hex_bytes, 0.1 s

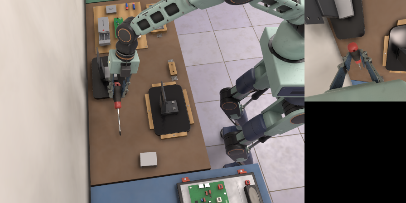R -150 911 606, -24 95 -17, 94 27 20, 32. Base. Camera 1809, -2 85 52, 100 2 0

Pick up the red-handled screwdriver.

86F88470C89F97F688FFF800800800
